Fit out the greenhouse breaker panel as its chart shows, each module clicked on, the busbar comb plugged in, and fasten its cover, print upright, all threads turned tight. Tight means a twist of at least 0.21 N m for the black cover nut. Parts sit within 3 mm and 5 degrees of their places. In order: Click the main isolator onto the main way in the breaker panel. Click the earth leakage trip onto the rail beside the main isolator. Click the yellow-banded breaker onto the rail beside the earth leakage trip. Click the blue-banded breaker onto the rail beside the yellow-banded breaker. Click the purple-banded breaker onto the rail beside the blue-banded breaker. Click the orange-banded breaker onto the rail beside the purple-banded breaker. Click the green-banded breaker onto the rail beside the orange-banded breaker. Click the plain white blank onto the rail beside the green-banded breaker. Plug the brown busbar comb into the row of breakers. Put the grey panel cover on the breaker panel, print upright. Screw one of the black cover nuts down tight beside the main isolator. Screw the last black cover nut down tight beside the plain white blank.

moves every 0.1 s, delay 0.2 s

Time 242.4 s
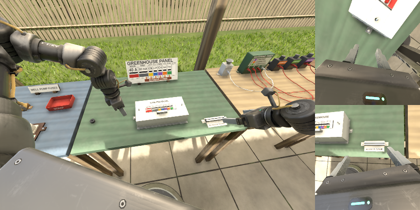C548 R591601327478579558593500536110e654534251 L451619349508600504544500410050e389526332 E516549

L438513497
L442514497
L450513499
L459512499
L470512499
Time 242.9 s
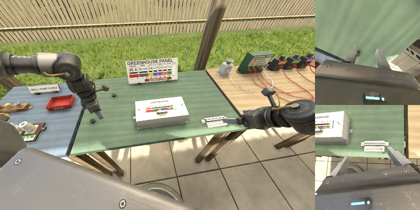C548 R591601327478579558593500536110e655534251 L419626348501600500548500412050e370535316 E516549

L478511499500500501500
L488507500
hold
hold
hold
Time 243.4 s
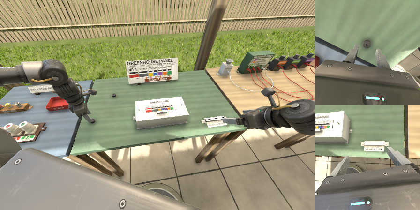C548 R591601327478579558593500536110e655534251 L406631348501600500547500412050e365539310 E516549

hold
hold
hold
L500512500500500500490
L500524500e504511506
L499527500e504514506
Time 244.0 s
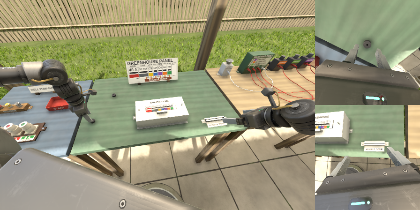C548 R591601327478579558593500536110e654534251 L406633348500600500547500412045e365539311 E516549

L500524501e503513505
L500514500500500500500e502508503
hold
hold
L500500500500500500477
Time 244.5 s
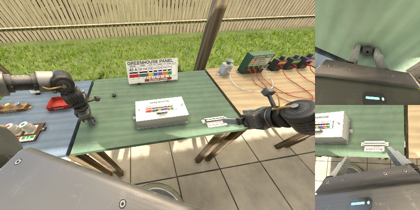C548 R591601327478579558593500536110e655534251 L406642348500600500547500412040e366544313 E516549

hold
L500500500
hold
hold
hold
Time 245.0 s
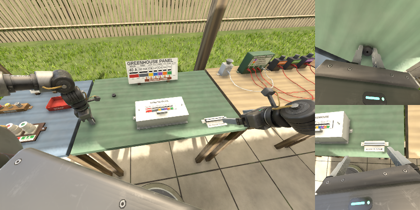C548 R591601327478579558593500536110e655534251 L406642348500600500547500412027e366544313 E516549

L504491500500495500500
L509482501500487500500
L518480503500474500500
L526483504500463500500
L532486505500456500500
L534488505500451500500e520491522
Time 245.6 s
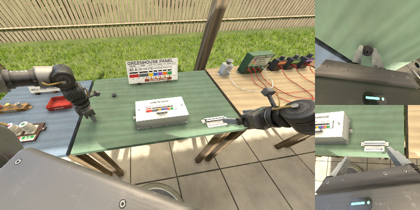C548 R591601327478579558593500536110e655534251 L413635349500600500575500433027e369542316 E516549

L534489505499450500500e522490523
L533488505499450500500e523490522
L534488505500451500500
L534489505500450500500
L534490505500450500500e528488520
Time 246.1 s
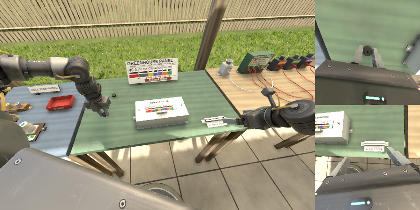C548 R591602327478579558593500536110e654534251 L431629351500600500599500516027e380537327 E516549

L534491505500450500500e529484519
L534490505500451500500e530489518
L534490505500450500500e529495517
L533491505499450500500e528492515
L533492505500450500500e532486514
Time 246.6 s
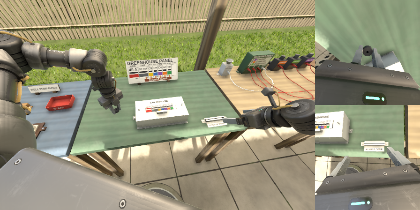C548 R591601327478579558593500536110e654534251 L449623354500600500547500588027e396532337 E516549

L533492505500451500500e530488512
L534492504500451500500e529493511
L533493505500451500500e529499511
L531494505500454500500e529490508
L527496504500460499500e528491506
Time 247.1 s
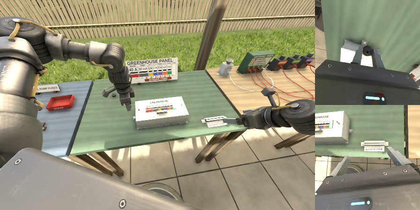C548 R591601327478579558593500536110e654534251 L467619356500600500460500592027e412528344 E516549

L523497503500466500500e522496505
L518500502500473500500e516503505
L513502502500480500500e512505504
L506502501500489499500e506501501
Le501500500
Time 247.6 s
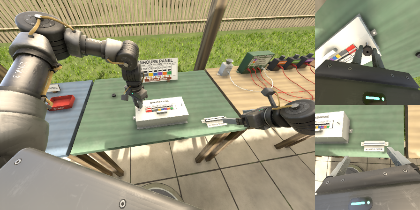C548 R591602327478579558593500536110e654534251 L478619358500600500417500555027e423527346 E516549

L500500500
hold
hold
L500500500500500501500
hold
hold
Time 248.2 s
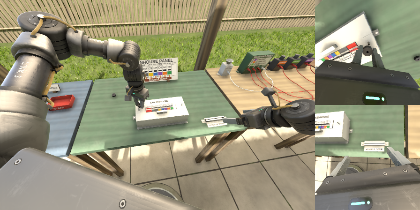C548 R591601327478579558593500536110e654534251 L479619358501600500415501553027e424526346 E516549

hold
L499500499
L498500497
L497500496
L496500495
L496500495501500500500
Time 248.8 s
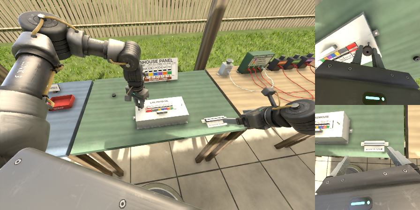C548 R591601327478579558593500536110e654534251 L478619357500600500415500553027e423526346 E516549

L497501496
L499502498
L500504500
L500505500
L500505500
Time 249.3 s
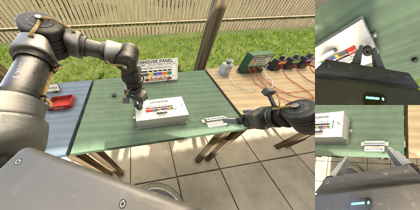C548 R591601327478579558593500536110e655534251 L477620355500600501415500553027e422526346 E516549

L500505500
L500505500
L500505500
L500505500
L500505500
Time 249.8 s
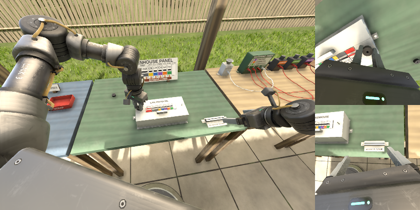C548 R591601327478579558593500536110e654534251 L477622356500600501415500553027e422528346 E516549

hold
L500501500
hold
hold
L500501500500513500500
L499501500500528500500
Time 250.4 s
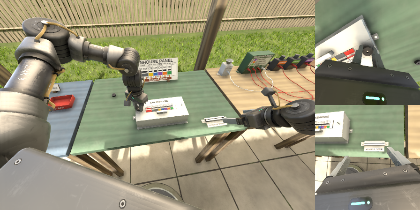C548 R591601327478579558593500536110e654534251 L477624356500600500415500553027e423529347 E516549

L499501500500543500500
L499501500500551500500e502493499
L499501500500555500500
L499501500500556500500
L500501500500555500500
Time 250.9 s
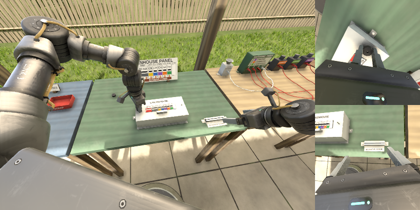C548 R591601327478579558593500536110e654534251 L477624356500600500466500594027e423527346 E516549

L500501500500556500500e504492499
L500501500500556500500
L499501500501556500500
L499501500500556500500e503493499
L499501500500556500500
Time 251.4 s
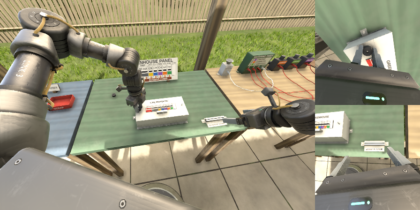C548 R591601327478579558593500536110e654534251 L477624356500600500562500579027e424524346 E516549

L500501500501555500500
L500501500501556500500e499504501
L500501500500556500500
L500501500500556500500
L500501500501555500500
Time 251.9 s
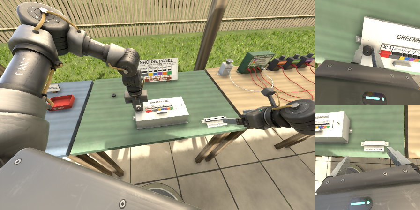C548 R591602327478579558593500536110e654534251 L477624356500600500599500488027e425523346 E516549

L500501500500556500500e499502500
L500501500500556500500
L500501500501556500500
L500501500501556500500e499504501
L500501500501556500500
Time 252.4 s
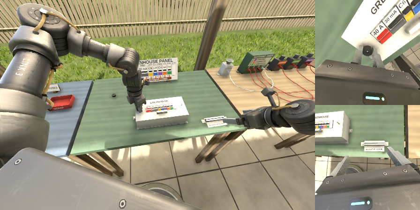C548 R591601327478579558593500536110e655534251 L477624356500600500542500409027e426522346 E516549

L500501500501555500500
L500501500501555500500
L500501500501556500500e499502500
L500501500501554500500
L500501500501547500500
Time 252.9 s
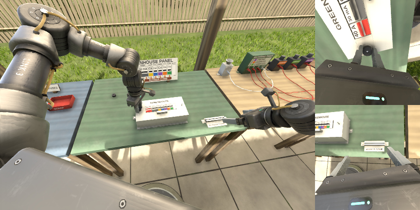C548 R591602327478579558593500536110e654534251 L477624356500600500445500417027e426522346 E516549

L500501500501537500500
L500501500501521500500
hold
hold
L500501500500487500510
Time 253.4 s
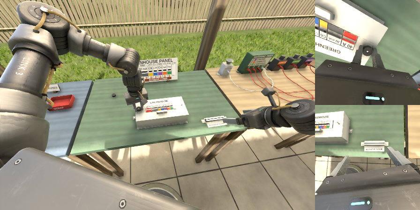C548 R591601327478579558593500536110e654534251 L477624356500600500406500467027e426521346 E516549

L500501500500472499500
L500501500500459499500
L499500500500450500500
L500500501500446500500
L500500500500446500500
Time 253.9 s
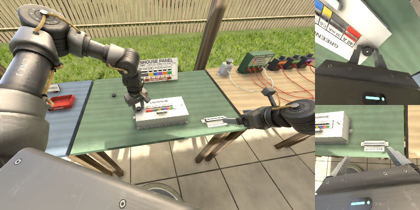C548 R591601327478579558593500536110e654534251 L477624355501600500429500429037e425524346 E516549

L500500500500446500500e498505501
L500500500500446500500
L500500500500446500500
L500500500500446500500
L500500500500446500500e499503500
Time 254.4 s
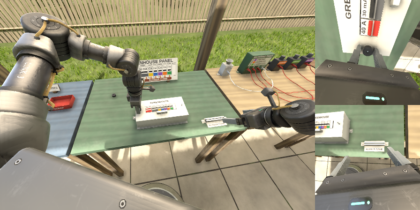C548 R591602327478579558593500536110e654534251 L477625356501600500521500402037e423528347 E516549

L500500500500446500500
L500499499500446500500
L500500499500446500500
L500500500500446500500
L500500500500446500500e499505501
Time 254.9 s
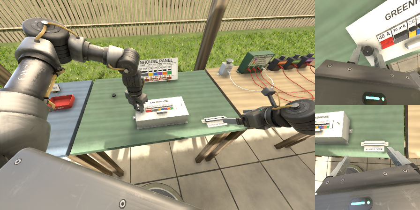C548 R591601327478579558593500536110e654534251 L477624355501600500593500464037e422531347 E516549

L500500500500446500500e503496500
L500500500500446500500e502492499
L500500500500446500500
L500499500500446500500
L499500500500446500500e498504501
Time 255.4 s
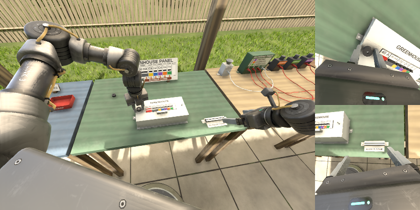C548 R591601327478579558593500536110e654533251 L477624356500600501581499558037e422531347 E516549

L499501500500446499500e501494499
L500500500500446499500
L501499499499446500500
L500499499499446500500e499505501
L500501500500447500500e503495500
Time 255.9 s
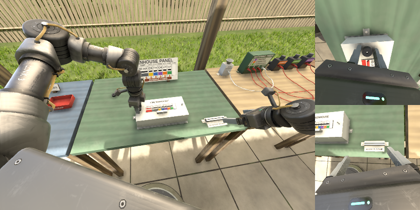C548 R591601327478579558593500536110e654533251 L477624356500600501496499600037e422531347 E516549

L499500501500455500500
L500499500500467500481
L500500499500493500500e500499500
L500500500500520500500
L500500500500539500500
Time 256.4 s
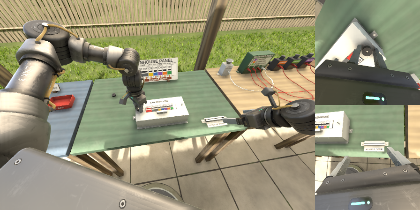C548 R591601327478579558593500536110e654533251 L477624356500600500428500569037e422531347 E516549

L500500500500550500500e502492499
L500500500500554500500
L500500500500555500500
L500500500500555500500
L500500500500554500500e503492499
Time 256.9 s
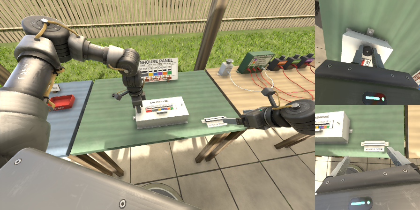C548 R591601327478579558593500536110e654534251 L477624356500600500499500600026e423528346 E516549

L500500500500554500500
L500500500500554500500
L500500500500555500500
L500500500501554500500e504492499
L500500500501555500500
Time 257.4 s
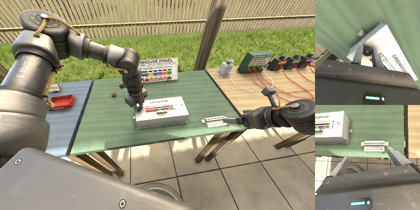C548 R591601327478579558593500536110e654534251 L477624356500600500583500555026e424525346 E516549

L500500500500555500500
L500500500500554500500e500501500
L500500500501554500500
L499500500500554500500
L499500500500555500500
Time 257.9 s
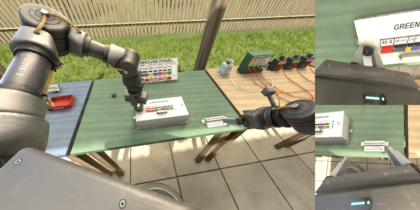C548 R591601327478579558593500536110e654534251 L477625356500600500592500460026e425523346 E516549

L499500500501554500500e498503500
L499500500501555500500
L499500500501555500500
L499500500501555500500
L499500500501554500500e499504501
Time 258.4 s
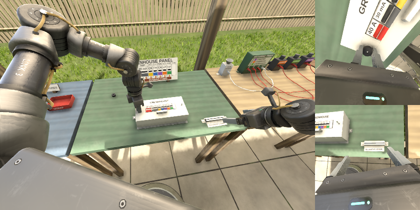C548 R591601327478579558593500536110e654533251 L477624355501600500516500401026e426522345 E516549

L499500500501555500500
L499500500501555500500
L499500500501553500500
L499500500501545500500
L500500500500535500500
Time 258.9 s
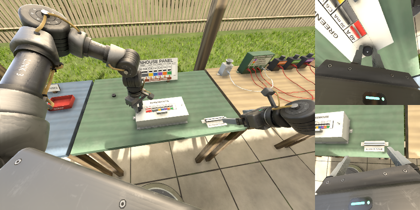C548 R591602327478579558593500536110e654534251 L477625355500600500426500433026e426522346 E516549

L500500500500521500500
hold
hold
hold
L499500500500487500511
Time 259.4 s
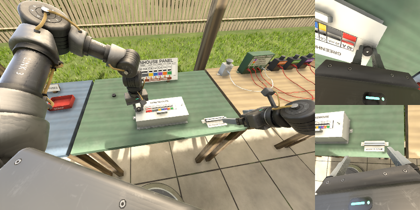C548 R591602327478579558593500536110e654534251 L477625355500600500404500470026e427521346 E516549

L499500500500472500500
L499500500500459500500e498503500
L500500500500451500500
L501500500500447500500
L501500500500446500500
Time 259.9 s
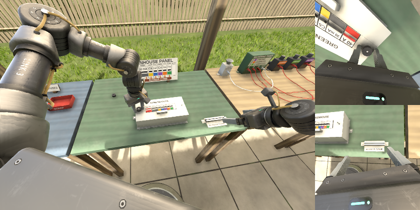C548 R591601327478579558593500536110e655534251 L477625355500600500427500432037e426522346 E516549

L500500500500446500500
L499500500500446500500e497506501
L500500500500446500500
L500500500500445500500
L500500500500446500500e497504500
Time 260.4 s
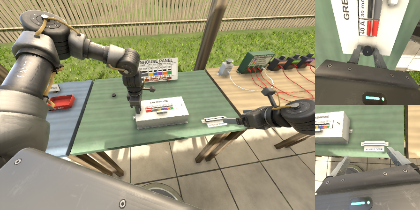C548 R591601327478579558593500536110e655534251 L477625356500600500517500401037e424527346 E516549

L500499500501446500500
L500500499500446500500
L500500499500445500500
L499500500500446500500
L500500501500446500500e498505501
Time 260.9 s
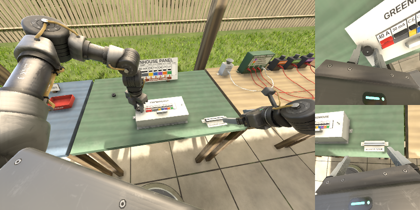C548 R591601327478579558593500536110e654533251 L477624355500600500592500460037e422530347 E516549

L500500500500446500500
L501500500500446500500
L500500499500446500500e500499500
L500500500500446500500e502491499
L500500500500446500500
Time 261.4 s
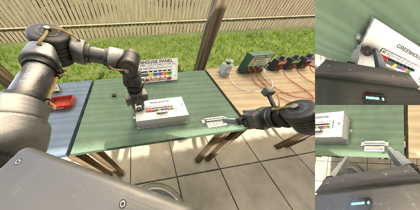C548 R591602327478579558593500536110e654534251 L477625356500600500583500555037e422533347 E516549

L500500500500446500500
L500500500500446499500e498503500
L499500500500446499500e501494499
L500499500500446500500
L501499499499447500500
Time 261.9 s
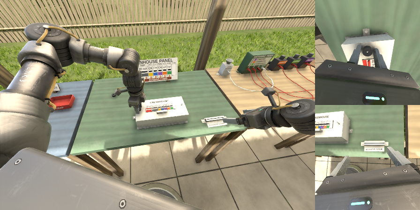C548 R591601327478579558593500536110e654534251 L477625356501600501500499600037e422531347 E516549

L500500499499455500500e499503500
L499500500500467500481
L499500500500493500500
L500500500500519500500
L500500500500539500500
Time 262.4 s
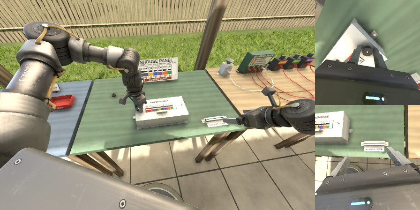C548 R591601327478579558593500536110e654533251 L477624355500600500430500572028e422532347 E516549

L500500500500550500500
L500500500500554500500e503493500
L500500500500554500500
L500500500501554500500
L500500500501554500500e503493499
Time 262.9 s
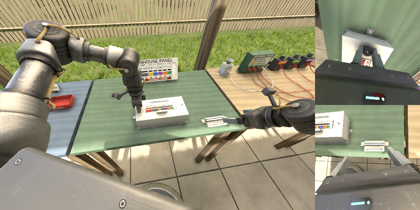C548 R591601327478579558593500536110e654534251 L477625355500600500502500600026e423530347 E516549

L500500500500554500500
L500500500500554500500
L500500500501554500500e503492499
L500500500501554500500
L500500500501554500500
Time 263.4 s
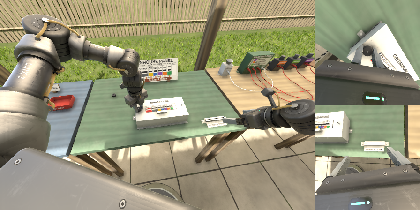C548 R591601327478579558593500536110e654534251 L477625356500600500585500553026e424526346 E516549

L500500500501555500500e503494499
L500500500500554500500
L500501500500554500500e504493499
L500501500500554500500e501499500
L500501500500554500500
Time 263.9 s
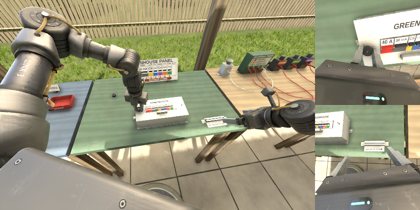C548 R591602327478579558593500536110e655534251 L477625356500600500591500458026e426523346 E516549

L500501500500554500500
L500501500500554500500
L500501500501554500500e499502500
L500501500501554500500e497506501
L500501500500554500500
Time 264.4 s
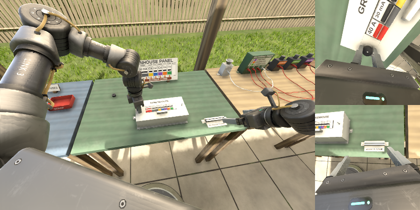C548 R591602327478579558593500536110e654534251 L477625356500600500515500401026e426523346 E516549

L500501500500554500500
L500501500500554500500e499502500
L500501500501552500500
L500501500501545500500
L500501500500536500500
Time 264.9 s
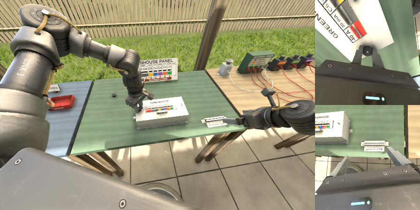C548 R591601327478579558593500536110e654534251 L477625356500600500426500433026e426523346 E516549

L500501500500521500500
hold
hold
hold
L500501500500486500511
